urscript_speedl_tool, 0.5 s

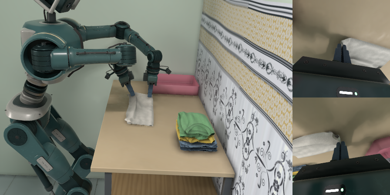R -38 584 1534, 44 89 9, -5 -8 100, 2. L 54 586 1534, -6 100 3, 4 4 -100, 4. Base. Camera 646, 2 37 93, 100 -6 0

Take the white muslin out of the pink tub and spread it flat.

speedl(in_tool([-0.026, -0.050, -0.058, -0.08, -0.02, 0.06]), a=5) # right
rq_move(253) # right
speedl(in_tool([-0.005, 0.051, -0.061, 0.10, 0.02, 0.01]), a=5) # left
rq_move(241) # left
set_base([0.000, 0.000, 0.000])
